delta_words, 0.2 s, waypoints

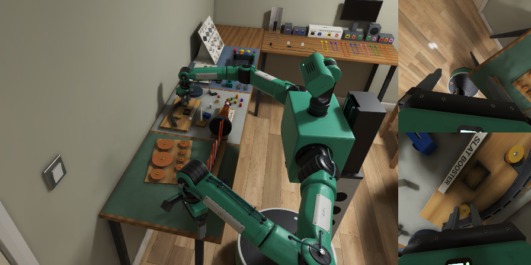R -80 1071 1663, 0 100 0, -82 0 -58, 26. L -14 832 595, 0 100 0, -46 0 89, 110. Base. Camera 1116, 0 62 78, 100 -1 0

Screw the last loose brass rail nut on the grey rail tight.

R left 1 near 1 cw 29 close 26 L right 0 B500500500
